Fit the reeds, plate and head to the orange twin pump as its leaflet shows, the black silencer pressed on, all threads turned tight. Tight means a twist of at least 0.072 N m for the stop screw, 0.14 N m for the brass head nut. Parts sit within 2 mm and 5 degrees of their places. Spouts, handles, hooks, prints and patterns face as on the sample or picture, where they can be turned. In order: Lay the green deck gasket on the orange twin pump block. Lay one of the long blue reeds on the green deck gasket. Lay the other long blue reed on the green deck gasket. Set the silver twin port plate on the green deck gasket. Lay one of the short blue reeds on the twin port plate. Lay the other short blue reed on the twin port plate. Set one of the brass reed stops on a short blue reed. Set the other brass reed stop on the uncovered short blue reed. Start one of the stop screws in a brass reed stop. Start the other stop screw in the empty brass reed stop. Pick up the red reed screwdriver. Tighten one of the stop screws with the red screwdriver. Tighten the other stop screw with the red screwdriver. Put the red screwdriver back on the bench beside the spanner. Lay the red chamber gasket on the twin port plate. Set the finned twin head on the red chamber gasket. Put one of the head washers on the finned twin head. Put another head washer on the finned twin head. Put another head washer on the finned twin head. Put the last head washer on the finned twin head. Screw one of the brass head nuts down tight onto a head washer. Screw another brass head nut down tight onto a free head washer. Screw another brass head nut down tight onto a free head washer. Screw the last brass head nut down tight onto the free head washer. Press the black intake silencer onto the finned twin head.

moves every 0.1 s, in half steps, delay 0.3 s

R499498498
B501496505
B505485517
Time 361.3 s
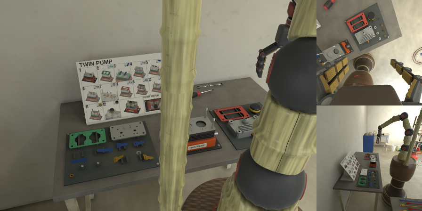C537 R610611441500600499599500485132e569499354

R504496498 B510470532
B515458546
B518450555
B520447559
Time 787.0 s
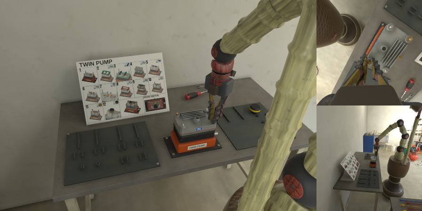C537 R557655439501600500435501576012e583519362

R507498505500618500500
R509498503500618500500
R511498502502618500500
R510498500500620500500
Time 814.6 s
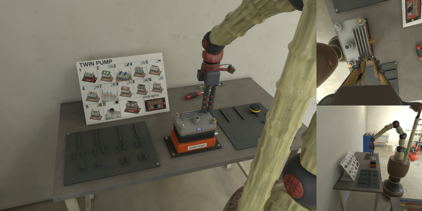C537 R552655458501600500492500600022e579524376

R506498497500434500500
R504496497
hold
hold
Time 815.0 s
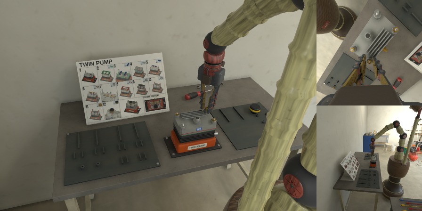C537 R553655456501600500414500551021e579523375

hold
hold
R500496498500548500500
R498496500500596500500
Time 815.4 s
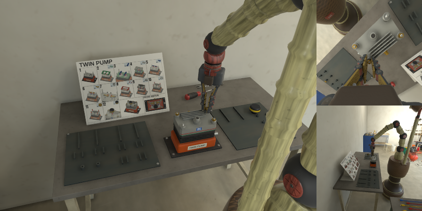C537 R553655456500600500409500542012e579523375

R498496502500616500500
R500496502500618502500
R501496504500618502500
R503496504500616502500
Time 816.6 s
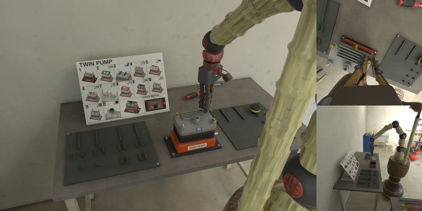C537 R553655459501600500582500558012e579524377

R510496496500616502500
R509496494500616500500
R507496493500616500500
R507496493500616500500
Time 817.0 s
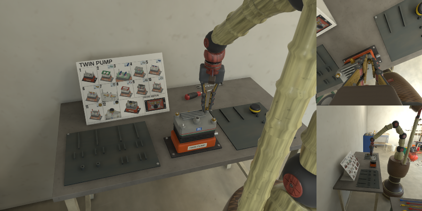C537 R554655459500600500597500474012e579524377

R505496491500616500500
R505496491502616500500
R503496491502616500500
R503496491500616502500
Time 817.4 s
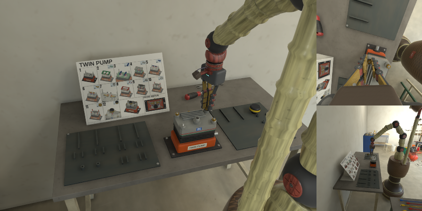C537 R555655458501600500552500415012e580524377

R501496492500616502500
R499496492500608500510
R501496494500566500500
R503496495500514500500
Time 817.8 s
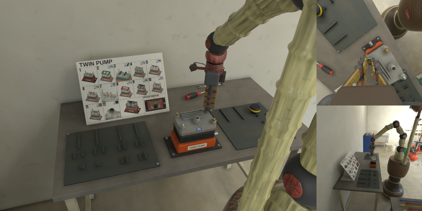C537 R555655457500600500458500409012e580524375

R506496499500454500500
R506496501500406498500
R505496503500386498500
R503498506498384500500
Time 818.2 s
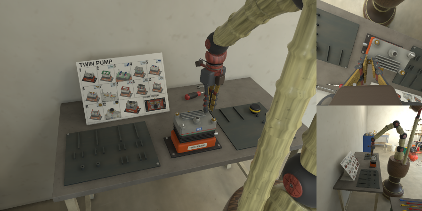C537 R555655456501600500420501440012e580523375

R503498506498384500500
R503498506500382500500
R501496504500382500500
R498496502500384500500
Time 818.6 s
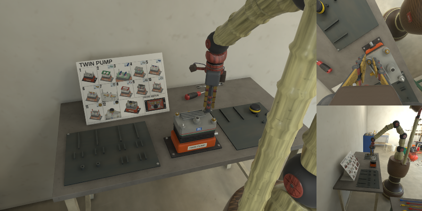C537 R555655457501600500485500401022e580524376

R496496503500384498500
R496496503500384498500
R496496501500384500500
R496498499498384500500
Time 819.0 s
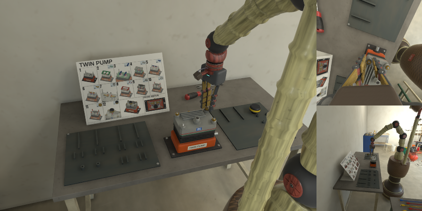C537 R555655459500600500566500425022e580524377

R497498496498384500500
R497496496500384500500
R497496496500384500500
R497496494500384498500
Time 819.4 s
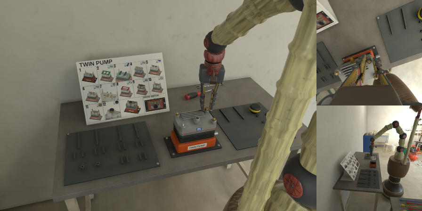C537 R554655459501600500600499502022e579524377

R499498494500384500500
R499496492500382500500
R501496492500382500500
R503496491500384500500
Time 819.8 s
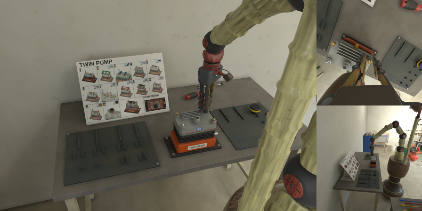C537 R553655459501600500563499578022e579524377

R505498491500384498500
R505498493500384498484
R505496493500386500500
R507496495498396500500
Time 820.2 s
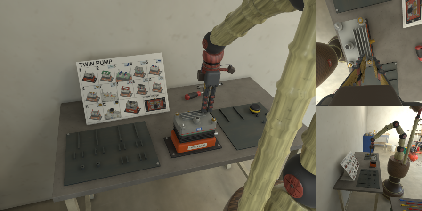C537 R552655457500600500480500598022e579524376

R506496497500434500500
R504498499500476500500
hold
hold
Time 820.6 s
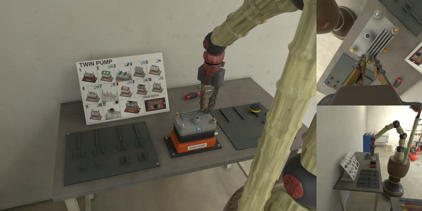C537 R553655456501600500414501551022e579523375

hold
hold
R500496498500548500500
R498496500500596500500
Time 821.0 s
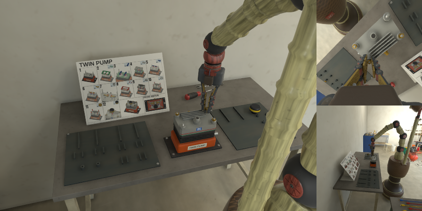C537 R553655456501600500409501542012e579523375

R498496502502616502500
R500496502502618502500
R500496502500618502500
R503498504500616500500
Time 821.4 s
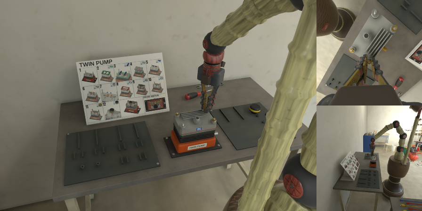C537 R553655457501600500429501570012e579524376

R505498503500616500500
R505498503502616502500
R507498503502616502500
R506498501500618500500
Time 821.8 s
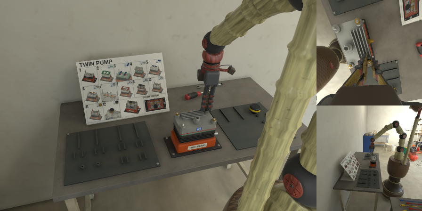C537 R552655458501600500508500600012e579524377

R508498501500618500500
R508498499500616500500
R510498498502616502500
R510498496502616502500
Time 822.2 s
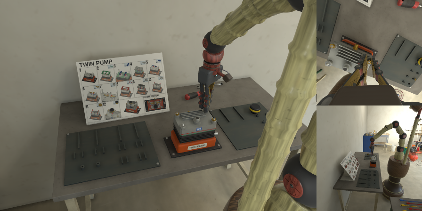C537 R553655459501600500582499558012e579524377

R509498494500616500500
R509498494500616500500
R507498493500616502500
R507498491500618502500
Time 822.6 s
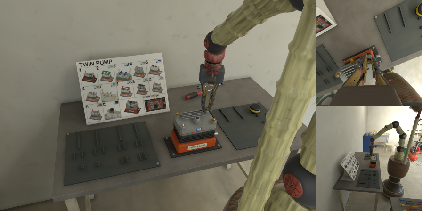C537 R554655459500600501597500475012e579524377

R505498491500618500500
R505498491500616500500
R503498491500616500500
R501498492500616500500
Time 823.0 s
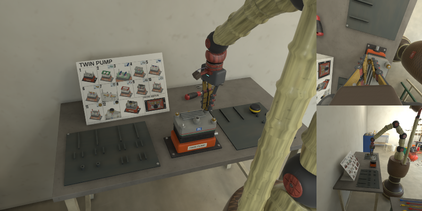C537 R555655459500600500552500415012e580524376

R501498492500616500500
R499498492502608502510
R501498494500566500500
R501498496500514500500
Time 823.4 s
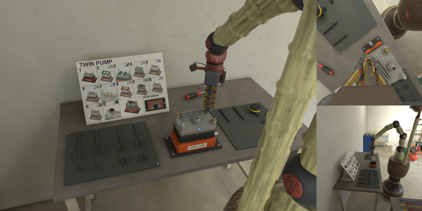C537 R555655457501600500458500409012e580524376

R504496499500452500500
R505496503500406500500
R505496505500388500500
R505498505500384500500
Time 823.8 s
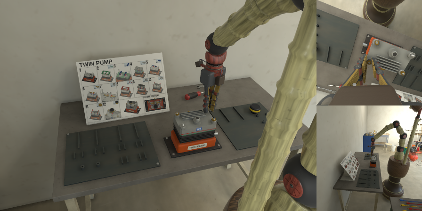C537 R555655456501600500420501440018e580524375

R503496506500382498500
R501496504500384498500
R499496504498384500500
R501496504498384500500
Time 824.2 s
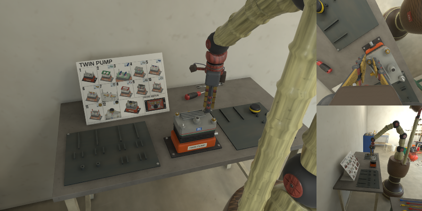C537 R555655457501600500474501404022e580524376

R498496502500384500500
R496498501500384500500
R496498501500382498500
R496496501500382498500
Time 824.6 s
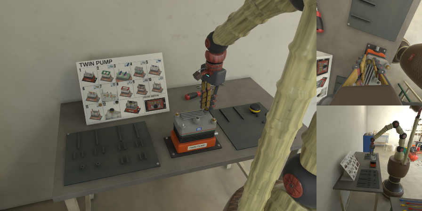C537 R555655459501600500566500425022e580524377

R496496499500384500500
R497496496500384500500
R499496494500384500500
R499496494498384500500
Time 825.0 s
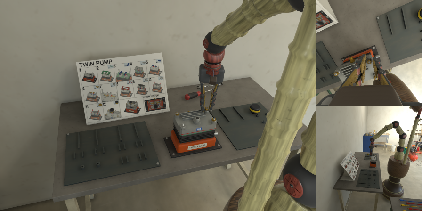C537 R554655459501600500600499503022e579524377

R499498492498384498500
R499498492500384498500
R501498492500384500500
R503496491500384500500
